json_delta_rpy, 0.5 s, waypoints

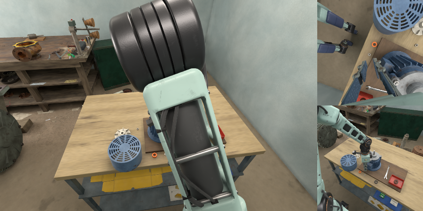R 428 39 126, -1 -1 -100, 76 65 -2, 24. Base. Head -7 40. Camera 4 125 710, 76 -9 -65, -11 -99 0

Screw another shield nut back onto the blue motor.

{"arm": {"position": {"x": -5.8, "y": 0.4, "z": -66.3}, "rotation": {"roll": 0.9, "pitch": 0.1, "yaw": 47.9}, "grip": 0.18}, "head": {"pan": 0.0, "tilt": -0.1}}
